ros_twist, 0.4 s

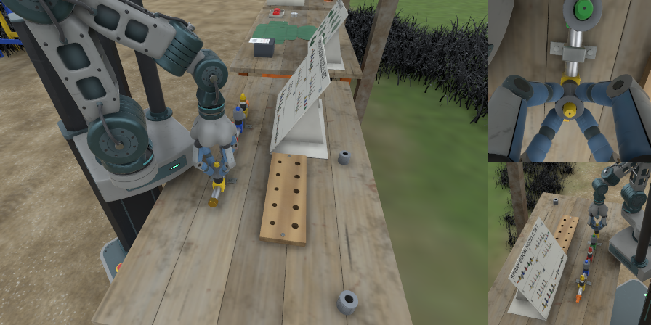R 285 170 102, -1 -1 -100, 100 7 -1, 27, tips 0 -23 157, 23 0 157, 0 23 157, -23 0 157. Base. Camera 776 -108 588, -61 46 -65, 61 79 -2

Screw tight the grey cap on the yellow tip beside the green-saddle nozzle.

twist: {linear: {x: 0.000, y: 0.002, z: -0.002}, angular: {x: 0.00, y: -0.01, z: -2.00}}
gripper: {position: 0.012}
thumb: {thumb_x: 0.000, thumb_y: 0.000, thumb_z: 0.000}
index: {index_x: 0.000, index_y: 0.000, index_z: 0.000}
middle: {middle_x: 0.000, middle_y: 0.000, middle_z: 0.000}
ring: {ring_x: 0.000, ring_y: 0.000, ring_z: 0.000}
cmd_vel: {linear: {x: 0.000, y: 0.000}, angular: {z: 0.000}}
